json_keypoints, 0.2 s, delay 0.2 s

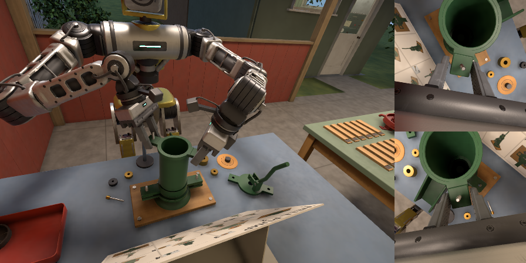R 416 -60 218, 24 28 -93, 76 -65 0, 35. L 508 45 219, -24 -28 -93, -76 65 0, 38. Base. Camera 846 -137 570, -73 36 -58, 37 92 11
{"right": {"points": [386.6, -94.5, 329.5, 394.9, -42.2, 218.2, 436.9, -78.5, 218.2]}, "left": {"points": [537.2, 78.7, 330.2, 485.9, 64.1, 218.8, 530.1, 25.9, 218.8]}, "base": [0.0, 0.0, 0.000]}

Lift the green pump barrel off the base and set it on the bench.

{"right": {"points": [386.8, -94.8, 339.4, 408.3, -54.0, 228.2, 423.8, -67.4, 228.2]}, "left": {"points": [536.8, 79.1, 340.6, 499.9, 52.1, 229.2, 515.4, 38.7, 229.2]}}
